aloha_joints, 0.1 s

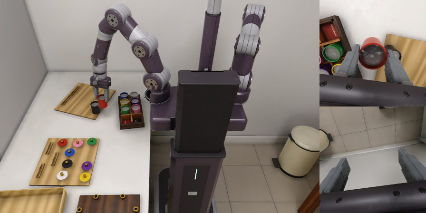R joints 19 9 41 117 0 13 -19, 309 -274 113, 0 0 -100, 0 100 0, 94. L joints 65 21 15 122 -22 25 -61, 158 483 159, -15 5 -99, 29 96 1, 48. Torso joints 718. Base. Camera -930 191 1072, 74 -1 -67, -1 -100 1
[1.136, 0.358, 0.266, 2.132, -0.391, 0.430, -1.072, 0.51, 0.330, 0.157, 0.722, 2.039, -0.003, 0.225, -0.327, 1.00, 0.718, 0.000, 0.000, 0.000]

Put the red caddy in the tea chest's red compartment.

[1.106, 0.251, 0.337, 2.286, -0.468, 0.365, -0.817, 0.45, 0.330, 0.163, 0.725, 2.035, 0.000, 0.219, -0.330, 1.00, 0.720, 0.000, 0.000, 0.000]
